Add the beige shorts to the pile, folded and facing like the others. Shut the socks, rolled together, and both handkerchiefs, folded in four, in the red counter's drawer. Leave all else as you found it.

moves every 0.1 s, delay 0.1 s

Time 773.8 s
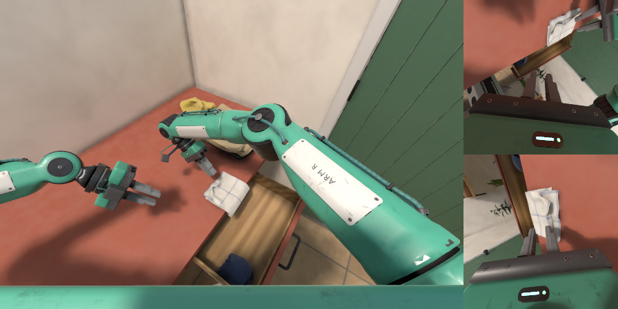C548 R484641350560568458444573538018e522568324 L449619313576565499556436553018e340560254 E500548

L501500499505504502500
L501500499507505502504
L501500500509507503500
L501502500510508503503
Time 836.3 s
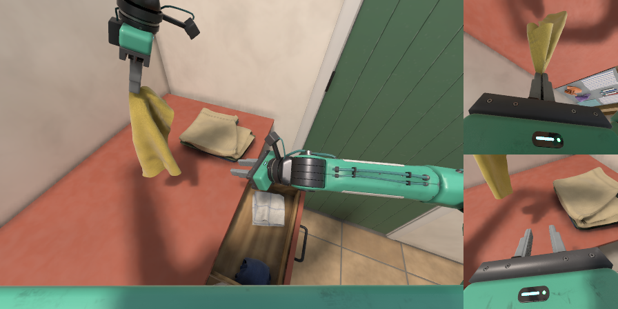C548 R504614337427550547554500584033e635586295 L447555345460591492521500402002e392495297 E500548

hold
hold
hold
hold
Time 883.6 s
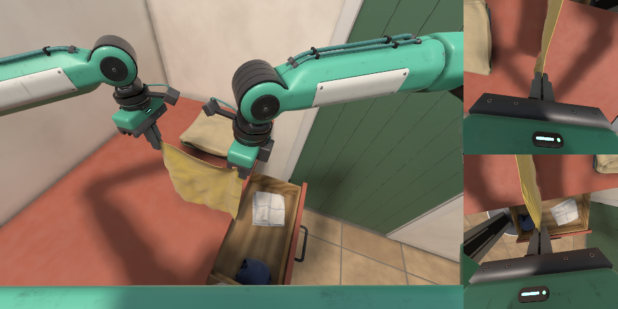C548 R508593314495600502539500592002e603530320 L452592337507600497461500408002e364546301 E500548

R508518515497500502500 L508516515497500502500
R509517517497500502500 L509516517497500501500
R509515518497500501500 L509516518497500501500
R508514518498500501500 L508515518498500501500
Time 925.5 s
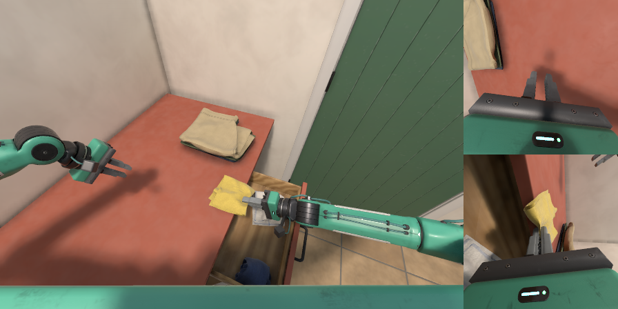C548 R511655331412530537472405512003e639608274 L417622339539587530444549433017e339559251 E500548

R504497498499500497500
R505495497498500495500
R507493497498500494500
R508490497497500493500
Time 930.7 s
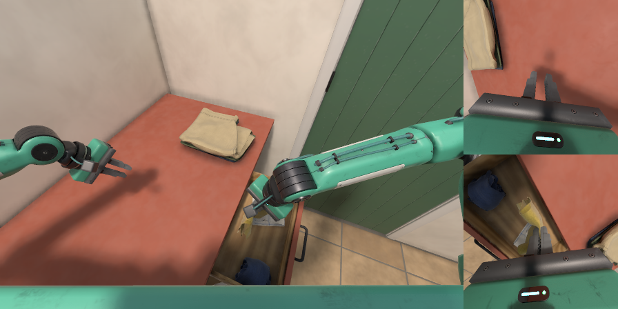C548 R517634312472594518434468568002e622559314 L417622339539587530444549433017e339559251 E500548

R501501497496512499500
R501502498496512499500
R502502498496511498500
R501502497497511498500
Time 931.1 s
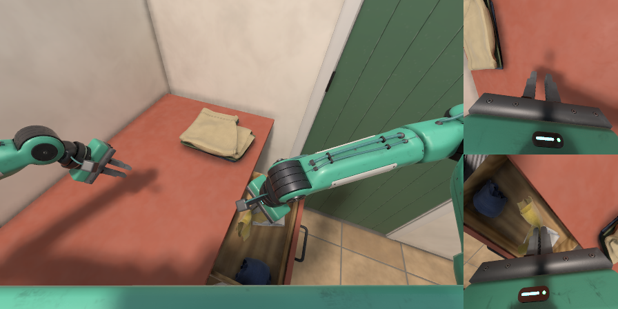C548 R517635312477596516446474580002e620561315 L417622339539587530444549433017e339559251 E500548

R501502497497511499500
R501502497496511499500
R501501498496511498500
R501501498496511498500
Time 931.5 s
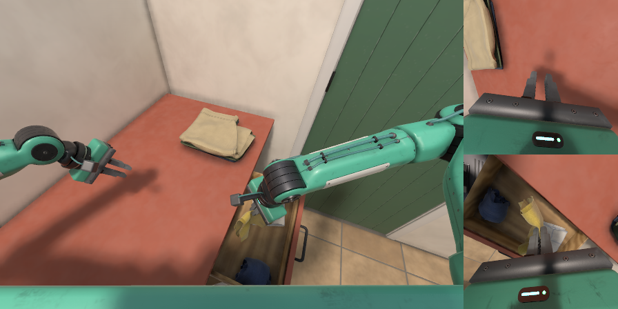C548 R517636311482597514460480589002e617563317 L418622339539587530444549433017e339559251 E500548

R501502497496512499500
R501503497497512499500
R501503497497511498500e494501504
R501503497496511498500
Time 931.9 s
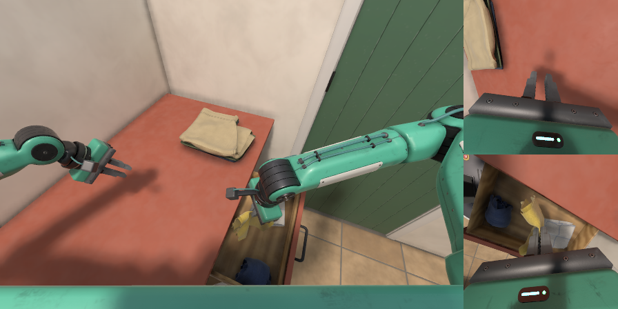C548 R517637310486598511475486596002e615565318 L418622339539587530444549433017e339559251 E500548

R501503497496511499500
R500504496496511499500
R500504497496511498500
R500504498496512498500
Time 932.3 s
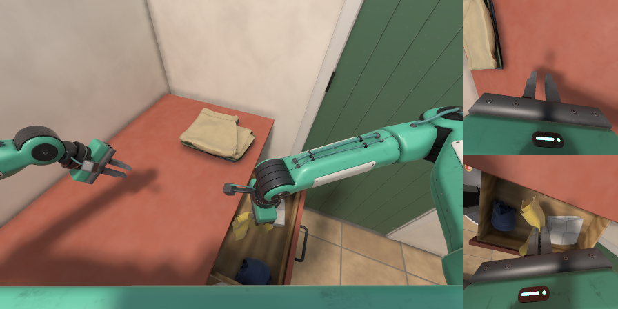C548 R517639309490599507491492599002e613566319 L418622339539587530444549433017e339559251 E500548

R500505497497511499500
R501505496497511499500
R501505497496511498500
R500506498496511498500
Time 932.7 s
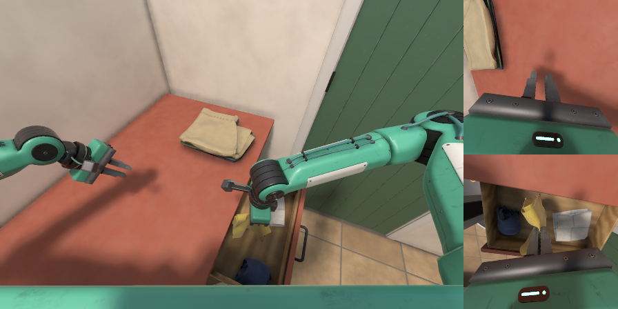C548 R517641308493600503508497600002e611569320 L418622339539587530444549433017e339559251 E500548

R499507497496512499500
R500507496497512499500
R500506497497511499500
R500505497497509499500
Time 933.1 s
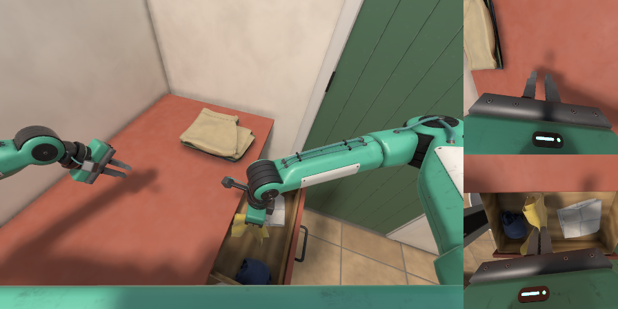C548 R517644307496600498525503597002e610572320 L418622339539587530444549433017e339559251 E500548

R500504498497508499500e497502501
R500503498498506499500
R500502498499504499500
R501501499499502500500
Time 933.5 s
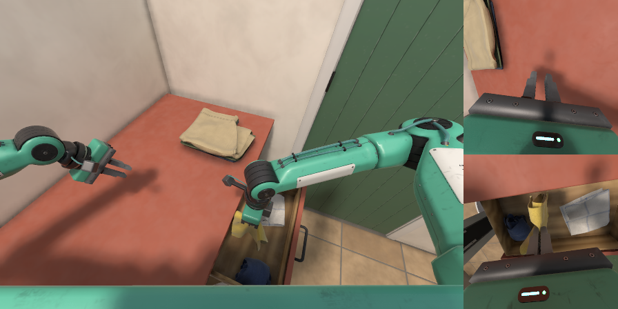C548 R516646307497600494537506593002e609574320 L418622339539587530444549433017e339559251 E500548

hold
hold
hold
hold
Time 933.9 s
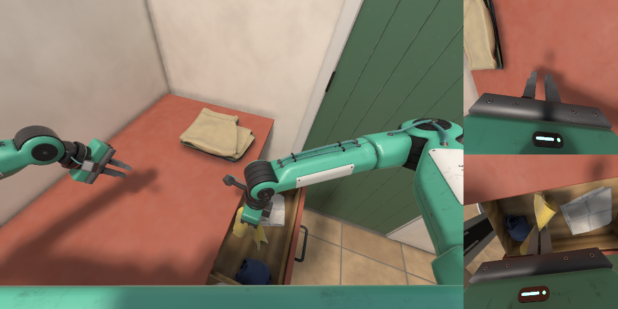C548 R516647307497600493538507592002e609574320 L418622339539587530444549433017e339559251 E500548

hold
hold
hold
hold
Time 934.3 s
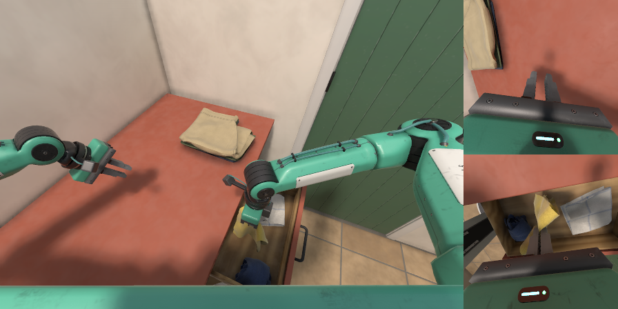C548 R516647307497600493538507592002e609574320 L418622339539587530444549433017e339559251 E500548

hold
hold
hold
hold
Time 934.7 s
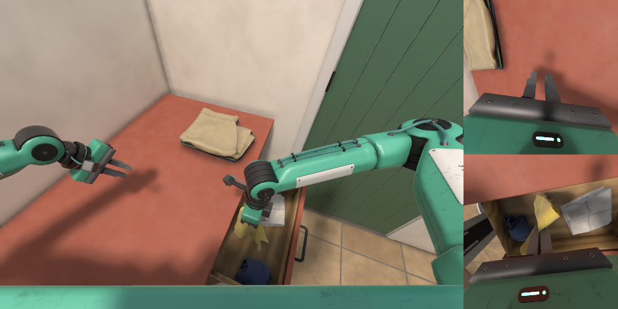C548 R516647307497600493538507592002e609574320 L418622339539587530444549433017e339559251 E500548

hold
hold
R500502498
R499505497
R498508497
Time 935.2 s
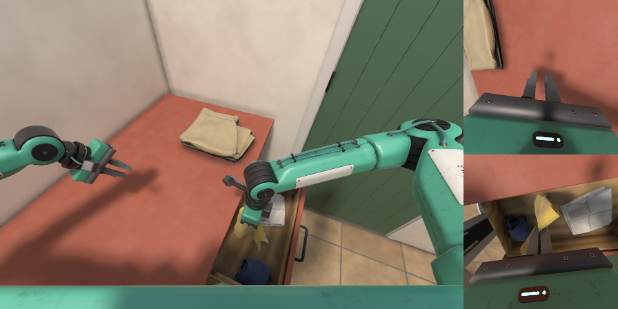C548 R516647307497600493538507592002e609574320 L418622339539587530444549433017e339559251 E500548

R498510497499501500500
R499514498
R499516499499500501500
R500516501498500502500
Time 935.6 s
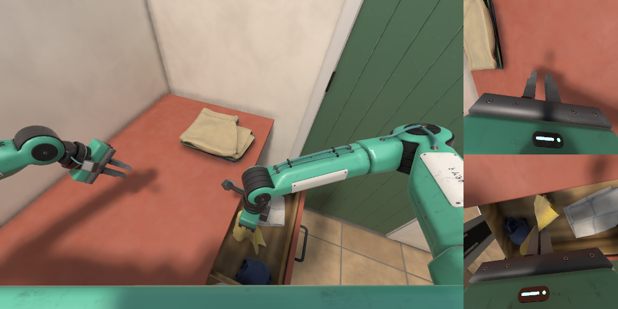C548 R515653306497600492539508592002e607578320 L418622339539587530444549433017e339559251 E500548

R502516503497500502500
R504513507497500502500
R505510510497500501500
R506508513497500501500
